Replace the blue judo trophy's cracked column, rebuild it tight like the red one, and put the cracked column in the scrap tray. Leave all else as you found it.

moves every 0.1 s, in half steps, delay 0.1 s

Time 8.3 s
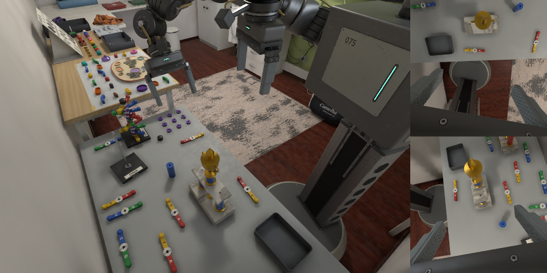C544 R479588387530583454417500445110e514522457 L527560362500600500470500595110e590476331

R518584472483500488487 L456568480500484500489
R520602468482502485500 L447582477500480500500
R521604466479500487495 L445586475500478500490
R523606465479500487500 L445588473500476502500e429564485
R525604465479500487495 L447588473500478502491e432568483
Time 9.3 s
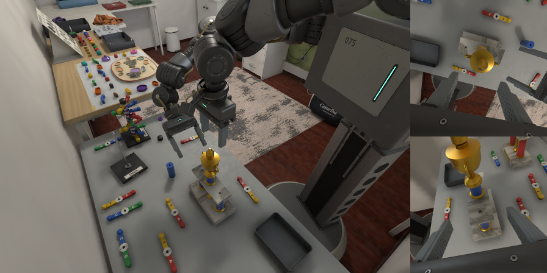C544 R488633372545559433417500445087e507565458 L504597351500600500441500580064e562502326

R506508497498500500497 L498504498
R502498500500500500497
R500498500
hold
hold
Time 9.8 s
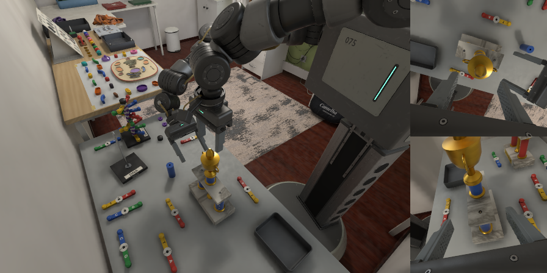C544 R489636371545557432417500445084e508568457 L502599351500600500439500579064e560504326

hold
hold
hold
R507508491 L500510502500498500490
R515518480500502500493 L499524504500498500477
R523530467 L499540504e482528496
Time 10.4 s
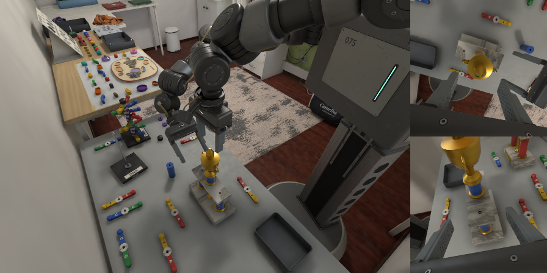C544 R490637370545557432417500445084e508569457 L502600351500600500439500579058e560505326

R528538459500502500489 L499546504500500500487e479536491
R530540454 L500548502e479536491
R530538456 L500544502500498500500
R523528467 L500532500
R517520480 L502522500
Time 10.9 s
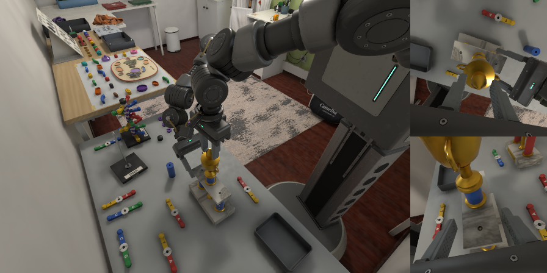C544 R497647359545557431416500445072e509576451 L502612352500600500438500578038e556512325

R508508489 L500510500
R505504495500500500468 L502506500500500500472
L500502500
R502502498
hold
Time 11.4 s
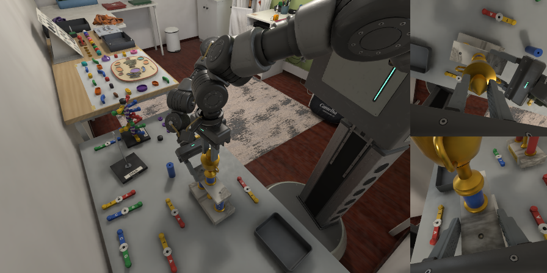C544 R498648357545557431416500445056e509578449 L502614352500600500438500578025e555514324

hold
hold
L500500498500492500500
L500500498500452500500e492518481
L500500500500408500500e484538468
L500500500500382500500
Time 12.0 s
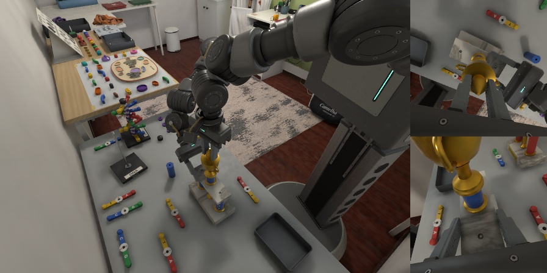C544 R498649357545557431416500446056e509578449 L502614352500600500423500564024e554516323

R500500500500500500500 L500500500500376500500
L500500500500376500500
L500500500500376500500
L500500498500376500500
L500500498500376500500
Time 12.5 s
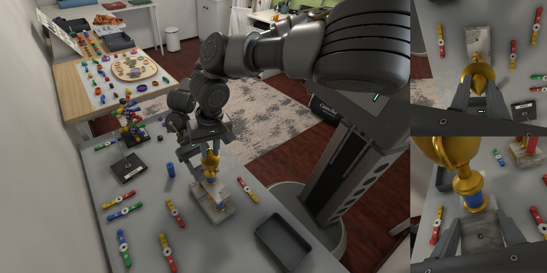C544 R498648357545557431416500446056e509578449 L502614352500600500407500462024e551524318

L500500498500376500500e495518491
L500500498500378502500e499506496
L500500498500376502500e502494498
L500500498500376500500e502494500
L500500498500376500500e500498502
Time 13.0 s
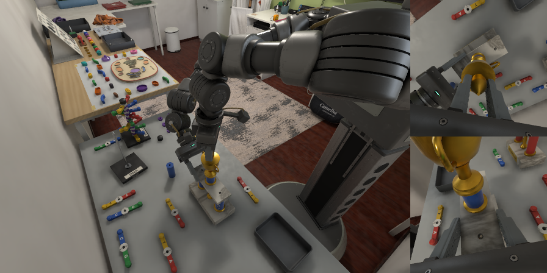C544 R498648357545557431416500446056e509578449 L502614352500600500490500401024e550528316

L500500498500376500500e500500500
L500500498500376500500e500500500
L500500498500376500500e500500500
L500500498500378500500e500500500
L500500498500376500500e500498500
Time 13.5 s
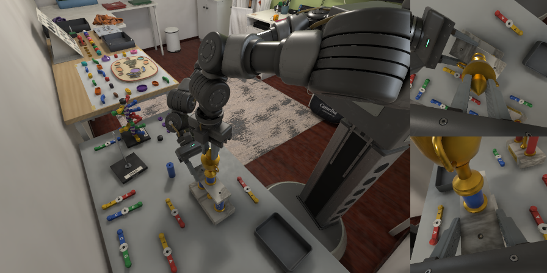C544 R498648357545557431416500446056e509578449 L502614352500600500583500444024e550528316

L500500498500376500500e500500500
L500500498500376500500e500500500
L500500498500378500500e500500500
L500500498500378500500e500498500
L500500498500378500500e500500500
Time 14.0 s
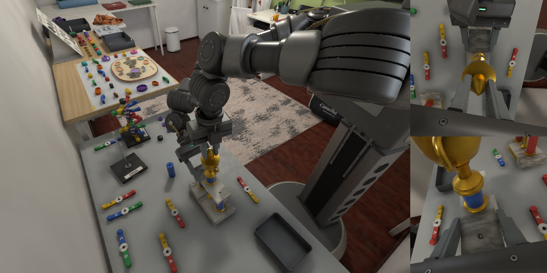C544 R498648357545557431416500446056e509578449 L502614352500600500588500547024e550528316

L500500498500376500500e500500500
L500500498500376500500e498506498
L500500498500386500500e500500498
L500500498500424500500
hold
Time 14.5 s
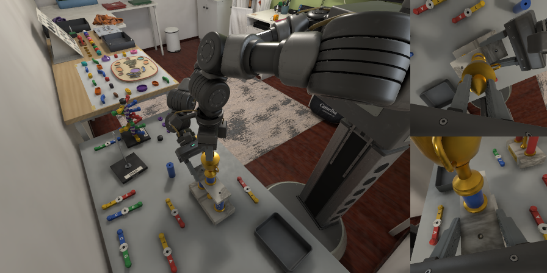C544 R498648357545557431416500446056e509578449 L502614352500600500505500600024e550528315

hold
hold
L502500498500500500510
hold
hold
hold
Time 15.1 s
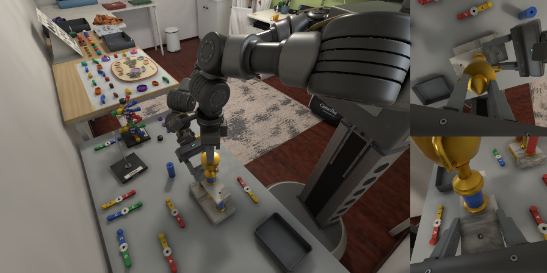C544 R498648357545557431416500446056e509578449 L502614352500600500498500600034e550528315

L500500500500528500500
L500500502500576500500e507478511
L500500502500612500500
L500498502500626500500
L500498500500628500500
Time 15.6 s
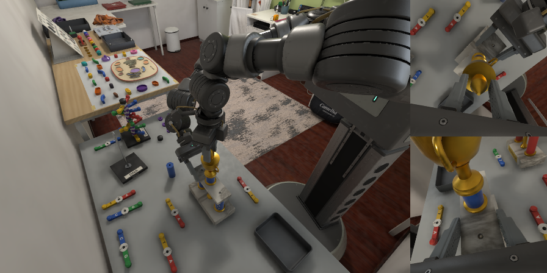C544 R498648357545557431416500446056e509578449 L502614352500600500551500586034e551525317

L500500500500628500500
L502500500500626500500
L500500500500626500500e503490506
L500500498500628500500e500498498
L500500498500628500500e500500498
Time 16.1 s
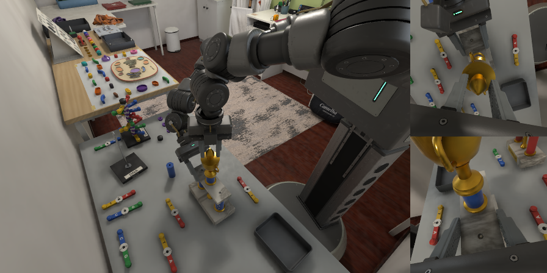C544 R498648357545557431416500446056e509578449 L502614352500600500600500491034e553520320

L500500500500628500500e502498500
L500500500500630500500e502498500
L500498500500628500500e500500498
L500498500500628500500e501502496
L500500500500628500500e500500498
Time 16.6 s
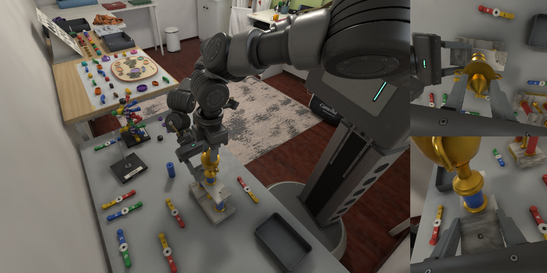C544 R498648357545557431416500446056e509578449 L502614352500600500535500406034e553520320

L500500500500628500500e500498500
L500500500500628500500e500498500
L500500500500628500500e500500500
L500500500500630500500e500500500
L500500500500630500500e500500500
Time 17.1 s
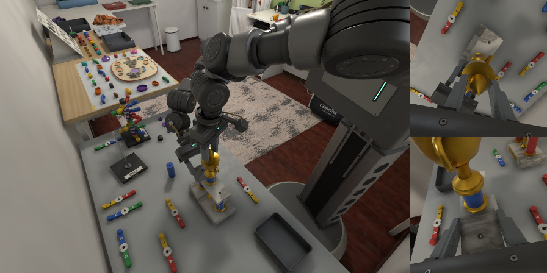C544 R498648357545557431416500446056e509578449 L502614352500600500431500428034e552520320

L500500500500628500500e500500500
L500500500500628500500e500500500
L500498500500600500476e498504498
L500500498500554500500
hold
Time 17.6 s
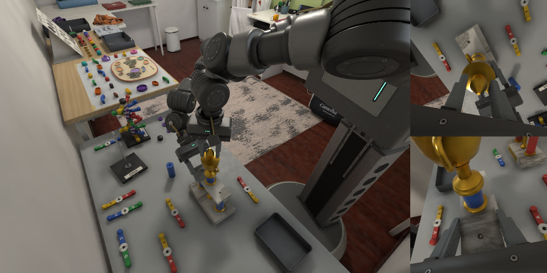C544 R498648357545557431416500446056e509578449 L502614352500600500402500519032e552520320

L500500500
hold
hold
L500500500500472500500
L500500500500424500500
L500500500500388500500
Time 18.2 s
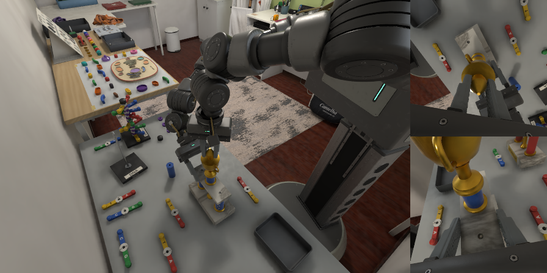C544 R498648357545557431416500446056e509578449 L502614352500600500400500509024e552520319

L500500500500374500500
L500500500500372500500
L500500500502372500500e494522487
L500500500502370500500e495516491
L500500500500372500500e498506500
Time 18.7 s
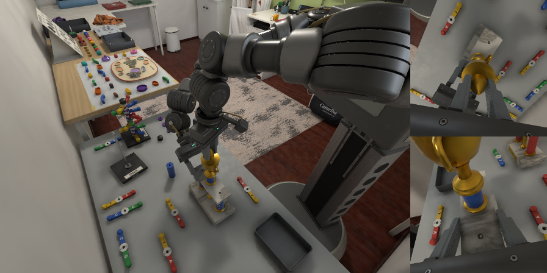C544 R498648357545557431416500446056e509578449 L502614352500600500447500415024e550527316

L500500500500372500500e500500500
L500500500500372500500e500502498
L500500500500372500500e500502498
L500500500500372500500e502498498
L500500500500370500500e502496500
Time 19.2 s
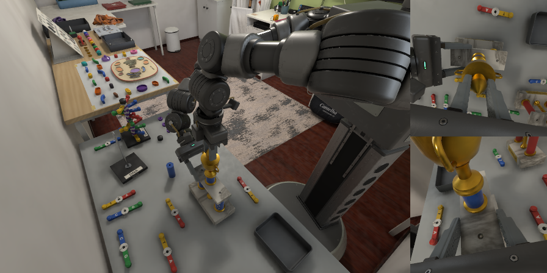C544 R498648357545557431416500446056e509578449 L502614352500600500553500415024e550528316

L500500500500372500500e500500498
L500500500500372500500e500500498
L500500500500372500500e503498496
L500500500500372500500e500502498
L500500500500372500500e500502498
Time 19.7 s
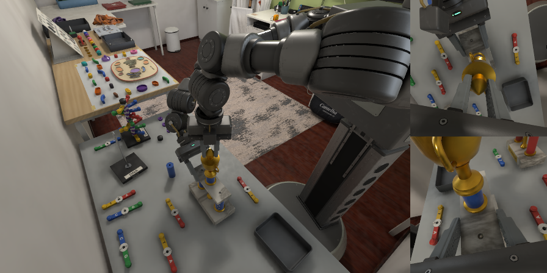C544 R498648357545557431416500446056e509578449 L502614352500600500599500511024e550527316

L500500498500372500500e500500498
L500500498500372500500e502494500
L500500500500372500500
L500500500500370500500e498504500
L500500500500398500500
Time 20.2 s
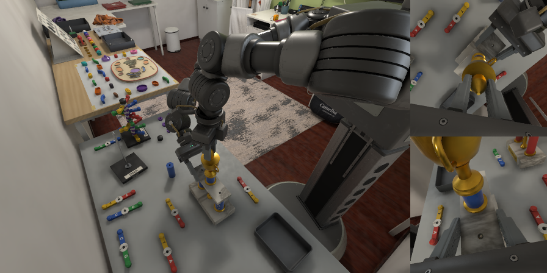C544 R498648357545557431416500446056e509578449 L502613352500600500533500594024e550528316

L500500500500446500500
hold
hold
hold
L500500500500500500510
hold
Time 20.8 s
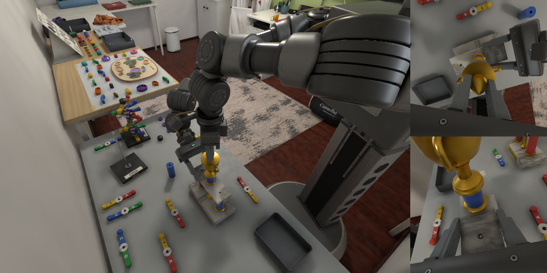C544 R498648357545557431416500446056e509578449 L502613352500600500499500600024e550529315

hold
hold
L502500500500528500500
L502500500500576500500e507476509
L500500500500612500500
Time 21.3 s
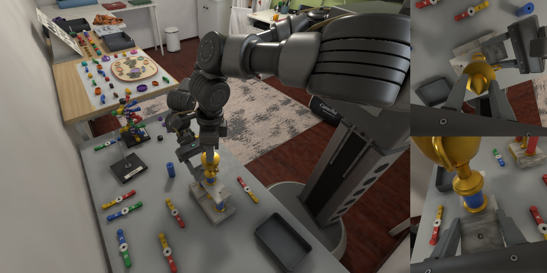C544 R498648357545557431416500446056e509578449 L502614352500600500511500599034e550529315

L500500500500626500500
L500500498500628500500
L500498498500628500500e512466518
L500498500500626500500e508476513
L500498500500626500500e503492504
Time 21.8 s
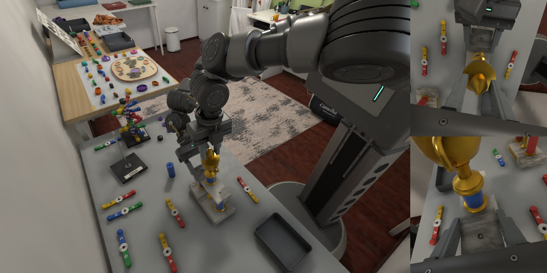C544 R498648357545557431416500446056e509578449 L502614352500600500594500535034e552521319

L502502500500626500500e500502498
L500500500500628500500
L500500500500628500500e502496500
L500498500500630500500e501500496
L500500500500628500500e499506494
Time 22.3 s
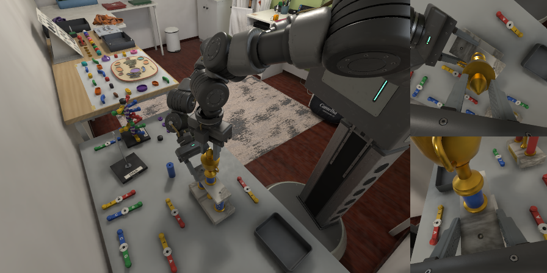C544 R498648357545557431416500446056e509578449 L502614352500600500572500431034e553519320

L498500498500628500500
L500500500500628500500e502496500
L500498500500628500500e500500498
L502500502500630500500e499504496
L500500498500628500500e498502498
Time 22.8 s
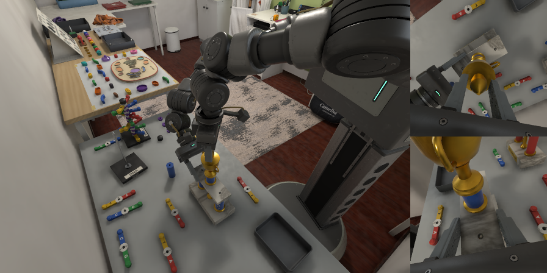C544 R498648357545557431416500446056e509578449 L502613352500600500469500405034e553519320

L500500500500626500500e498502498
L500500500500628500500e500500500
L500500500500628500500e502498502
L500500500500628500500e500498502
L500500500500600500476e500500500
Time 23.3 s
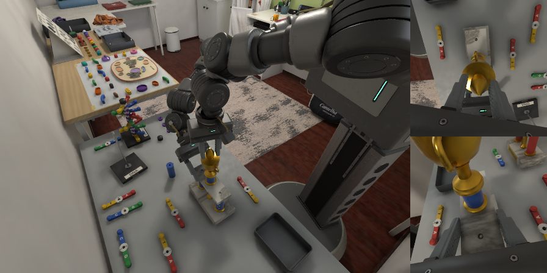C544 R498648357545557431416500446056e509578449 L502614352500600500401500487034e553519320

L500500500500554498500
hold
hold
hold
hold
L500500500500472500500
